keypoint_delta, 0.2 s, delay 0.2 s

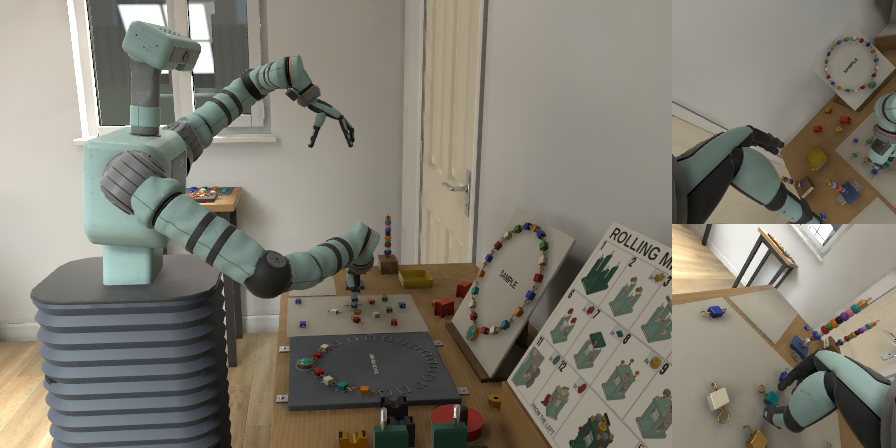R 39 545 1396, 0 100 0, 0 0 100, 14, tips 13 21 104, 13 58 105, 5 37 62. L -15 175 1525, 0 100 0, -100 0 -8, 81, tips 13 10 103, 18 -89 104, 3 -90 105. Base. Camera 567, 0 24 97, 100 1 0

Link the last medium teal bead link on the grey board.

R499508500501500505501500496t500500500i500500500m500500500 L500500500 B500500500
